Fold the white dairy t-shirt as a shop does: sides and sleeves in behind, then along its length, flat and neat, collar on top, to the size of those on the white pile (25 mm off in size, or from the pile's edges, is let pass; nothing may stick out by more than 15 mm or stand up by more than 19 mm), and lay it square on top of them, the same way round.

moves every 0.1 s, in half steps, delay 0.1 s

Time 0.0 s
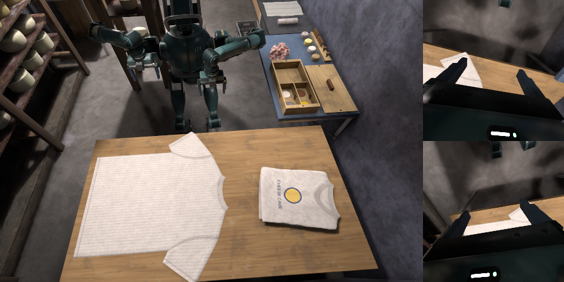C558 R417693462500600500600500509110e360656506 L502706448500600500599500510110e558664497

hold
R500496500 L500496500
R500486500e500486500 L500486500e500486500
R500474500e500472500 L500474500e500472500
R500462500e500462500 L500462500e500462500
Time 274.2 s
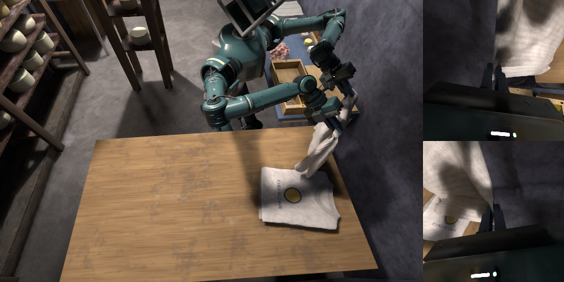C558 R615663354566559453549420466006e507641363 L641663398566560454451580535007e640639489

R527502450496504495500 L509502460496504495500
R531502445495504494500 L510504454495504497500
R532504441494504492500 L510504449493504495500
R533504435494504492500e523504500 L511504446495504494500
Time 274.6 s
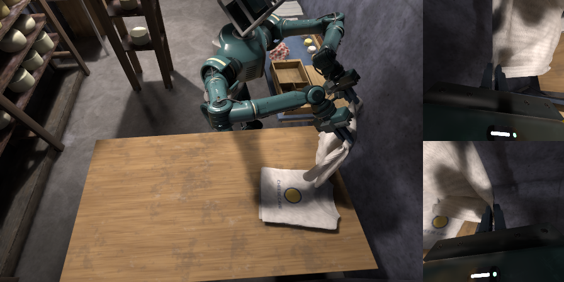C558 R621664342566555450544417467006e510643362 L644664388566557451454582534007e638641484

R535502434494504492500 L511504446495504494500
R535500434494504492500 L511504446495506494500
R536504436494504492500 L511504443495506494500
R536504436492506493500 L511504443493504495500
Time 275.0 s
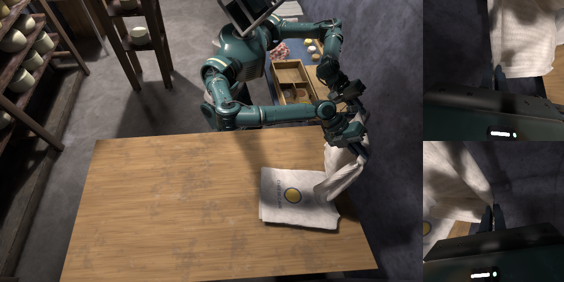C558 R629665328568550446539413469006e516644362 L646665376567552446460585532007e634643477

R536504436492506493500 L509504444493504495500
R534502440494504492500 L511502446495506494500
R534502443494504492500 L509502447495506494500
R531502445495504494500 L509502450495504494500
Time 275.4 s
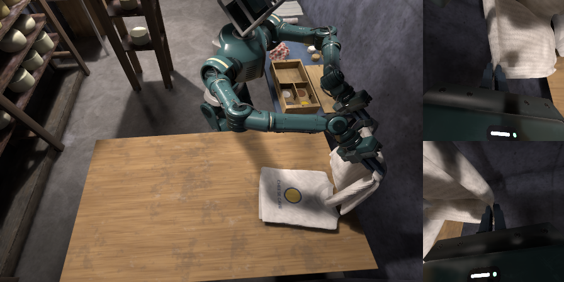C558 R636666314568544441533410472006e525648363 L649666364567547442464588531007e628647469

R529502449495504494500 L508502453496504495500
R525502455495504494500 L506502459496504495500
R522502460495504494500 L504502463495504497500
R518500468496504495500 L505502468
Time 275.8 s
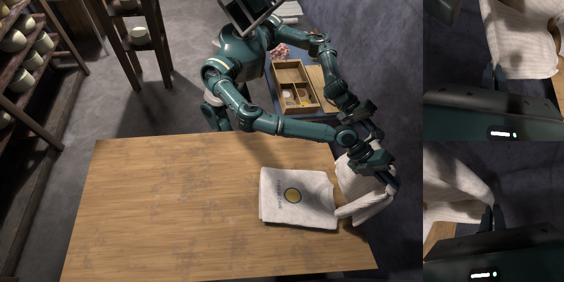C558 R642667303568539438529408473006e535651365 L650666354567543439468590529007e621650462

R514500473496504495500 L504502473498502497500
R512500480 L502500483
R509500485496502498500 L501500489
hold
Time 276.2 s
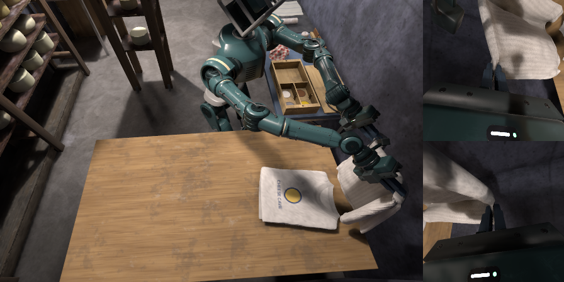C558 R645667298568537436526407475006e541653367 L651667349566541438470591528007e614653458

R500500497
L500498500499500498500
L501498502
hold
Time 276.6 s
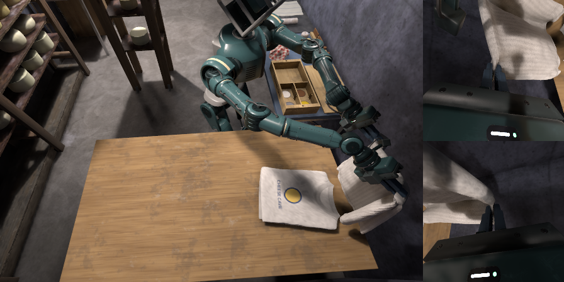C558 R646667298568536436526407475006e542654368 L651667348567541438470591528007e613654457

hold
hold
hold
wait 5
R499510496499498498500 L496510498501502502500
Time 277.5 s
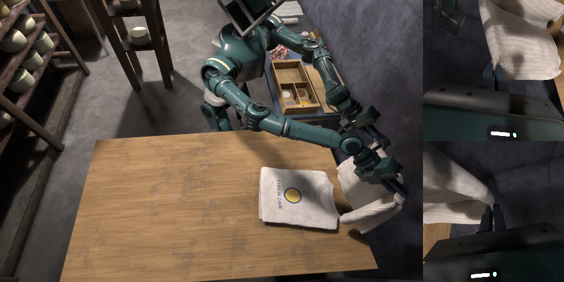C558 R646667298568536436526407475006e542654368 L651667348567541438470591528007e613654457

R497520492 L495520497
R495526491498498497500 L495526494501502502500
R494526492496496495500 L495526494502502503500
R495526494 L495526497502502503500
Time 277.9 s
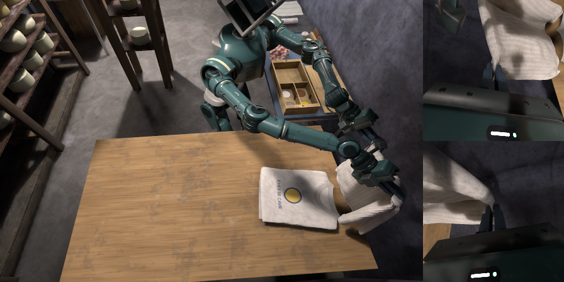C558 R645670297569535436525406477006e541656366 L651670347565542437470591529007e613655457

R497524492498498497500 L495524497501502502500
R497524492496498498500 L496524495501502502500
R494526492498496497500 L493526495502502503500
R491526495498496497500 L488526497502502503500
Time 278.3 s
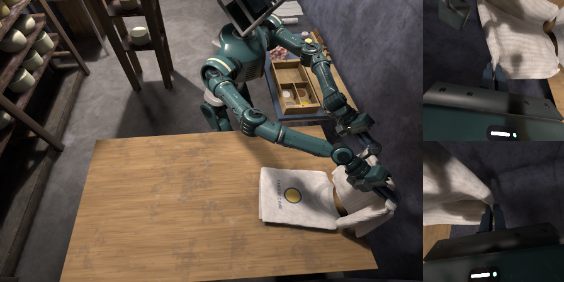C558 R644676296571532438524405479006e539659365 L650676346564544437468590531007e612658456

R486526496499496498500 L487528500501502504500
R486528498500494500500 L486528501499502506500
R486528498500494500500 L483528501501504504500
R476524499500494500500 L474524503501504504500
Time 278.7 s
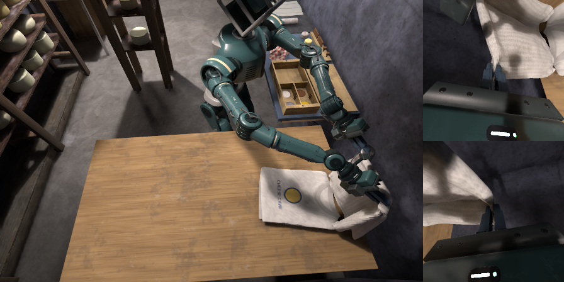C558 R641682295574531441524405480006e535662363 L647682346561547436466588532007e613660456

R466520502499494498500 L468520505
R461518503499494498500 L462516507498502504500
R461516503500494500500 L461516505
R464516503498494501500 L464518506498502504500
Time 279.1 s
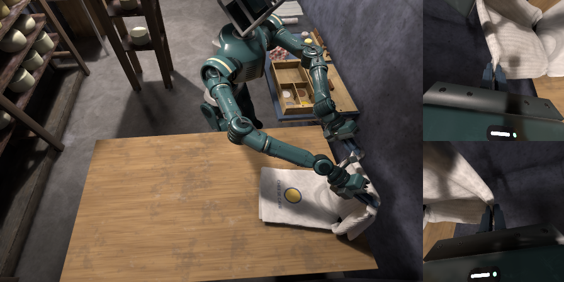C558 R635687296577531444525405482006e526664360 L640687346558549435464587533007e616661457

R464516503498494501500e459494494 L462518507
R466516502e463492496 L467516506501500504500
R468514502501498502500e471498495 L470514504501500504500
R471516502502498503500e473506496 L470516504501502504500
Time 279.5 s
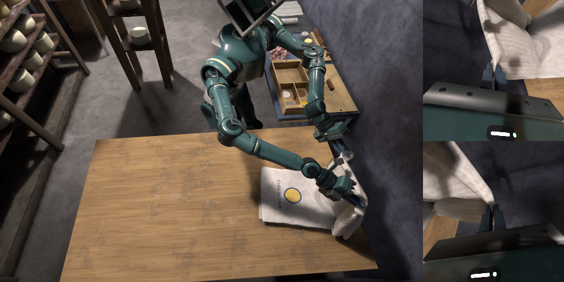C558 R627691297579531447526405483006e517664358 L633691348557550434462587533007e616662457

R474516503 L471516505501502504500
R473514501501498502500 L472514507
R471514502501498504500 L472514504502500503500
R471514502 L470516504501500504500
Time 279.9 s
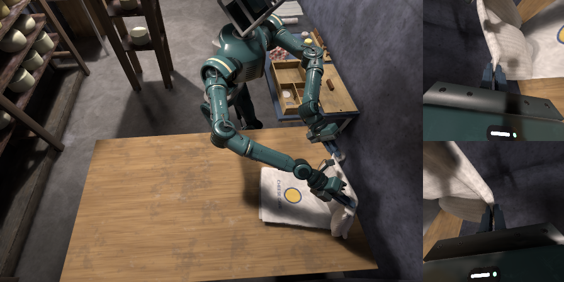C558 R621695297579534449528406482006e511665358 L626695348555552434460585534007e616663457

R473514501501498502500 L472514504501500504500
R484510500 L482508504
L494502502
hold
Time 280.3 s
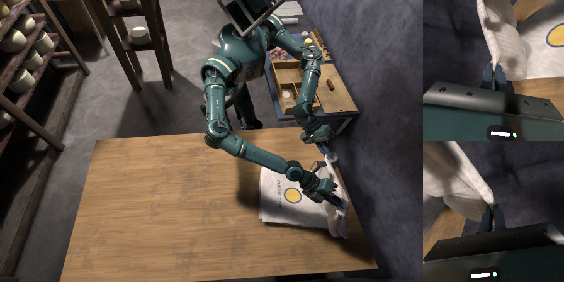C558 R615698298579536451530407481006e506665357 L621697349553554435458584535007e615664456

hold
hold
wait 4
R503498500 L501500502
R507498502 L504500505 B500500498
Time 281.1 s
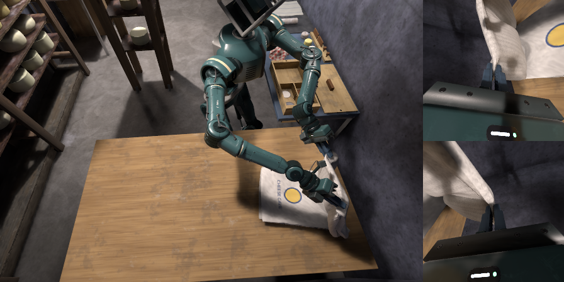C558 R616698298579536451530407481006e506665357 L621697349553554435458584535007e615664456

R512500506 L508500507500498500500 B500499496
R516500508498498501500 L513498510 B500499494
R520500509500496500500 L516498513500496500500 B500499492
R526498513500496500500 L520500515500496500500 B501500490
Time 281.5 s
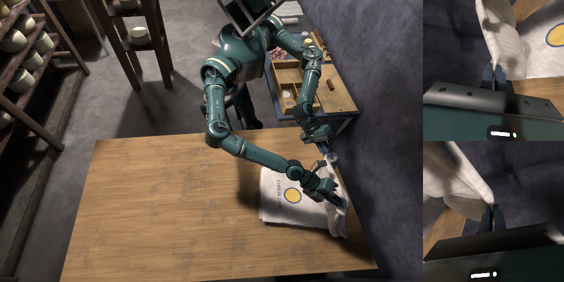C558 R616698298579536450531407481006e506665357 L621697349553554435458584535007e616663456

R531498516500496500500 L522500518500496500500 B501499488
R535500517499494498500 L528500521500494500500 B501499487
R541500520499494498500 L529498522500494500500 B501499485
R544500523498494501500 L529498525500494500500 B501499484
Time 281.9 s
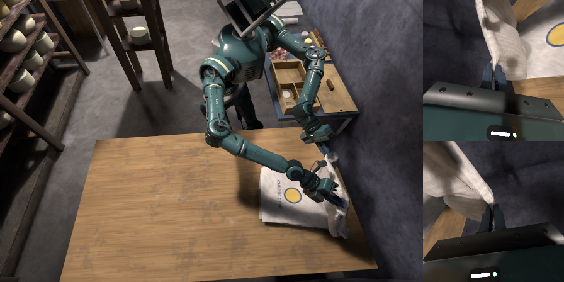C558 R616697298579536451530407481006e507665358 L622698349554554435458584535007e619663455

R550500526499494501500 L535500528500492500500 B501498482
R551500526500492500500e542486505 L538500530500492500500 B501498481
R552500526500492500500e544484506 L539498529500492500500 B501498480
R558496531499492499500e547492505 L542498532500490500500 B501498479
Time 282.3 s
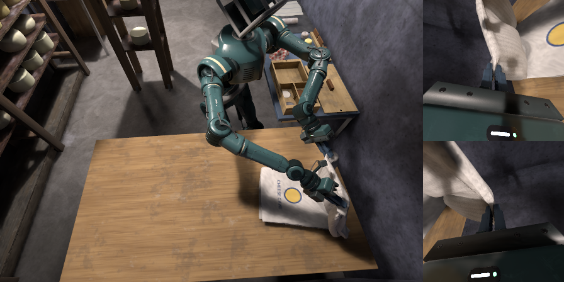C558 R616698298579536451531407481006e508663359 L622698349553554435458584535007e623662453

R559500531500492500500e547496507 L542500534500490500500 B501498478
R561500532500490500500e547494509 L544500535500490500500 B501498477
R562500533499490499500e548492510 L546498535500490500500 B501498476
R561500534499490499500e550492510 L546500536500490500500 B501498476
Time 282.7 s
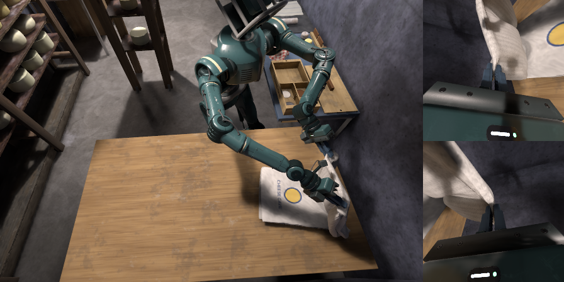C558 R617698298579536451531407481006e509661361 L622697349554554435458584534007e628661451

R563498534500490500500e555494510 L547500538500490500500 B501498476
R565498534500492500500e553502511 L547500537500490500500 B501498476
R563498533499492502500 L546500535502490501500 B501498477
R563500533500490500500 L546500536502490501500 B501498477
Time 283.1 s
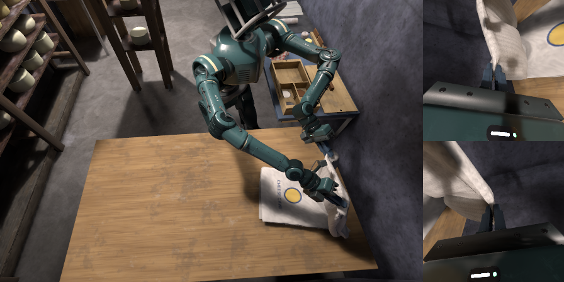C558 R617698299579536451530407481006e511660364 L622697350554553435458584534007e632660448

R562500531498490499500 L544498535500492500500 B501498477
R559502531498492499500 L543500533500492500500 B501498477
R557498530500492500500 L542500531500490500500 B501498478
R555498529500492500500 L539498531500492500500 B501498480
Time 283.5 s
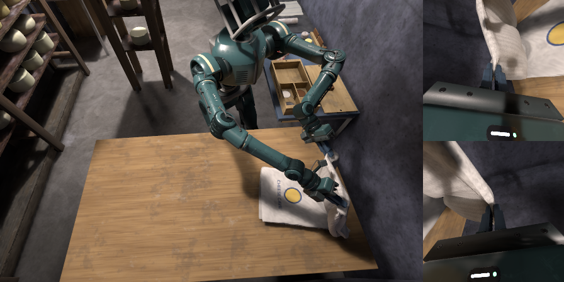C558 R617698299579536451530407481006e512664367 L622698350553554435458584535007e636659446

R552502526500492500500 L537498531500492500500 B501498481
R548500525498492499500 L536500529500492500500 B501498482
R545500522498494499500 L534500525500492500500 B501499483
R541500522500494500500 L531498523500494500500 B501499484
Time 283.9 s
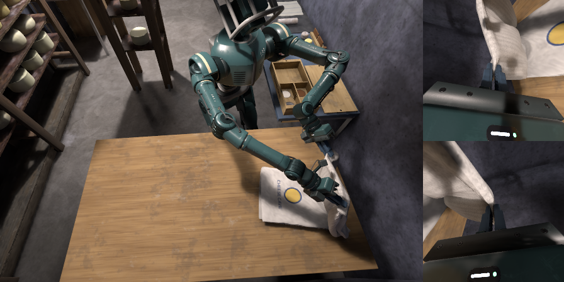C558 R617697299580536451531407481006e513669369 L622698350554554435458584535007e639659444

R539500520500494500500 L527500522500494500500 B501499486
R532500516498496499500 L523500520 B501499488
R526500514498496499500 L519500515500496500500 B501499489
R523498512 L518498514500496500500 B500499491
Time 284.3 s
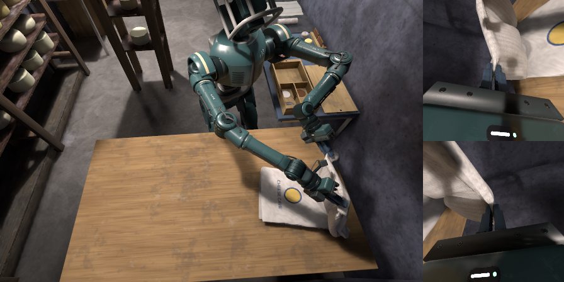C558 R617698299580536451531407481006e515672372 L622698350554554435458584535007e641659442

R518500509500498500500 L511500510 B500499493
R512500506 L509500509500498500500 B500499495
R508500502 L506500505
R504500500
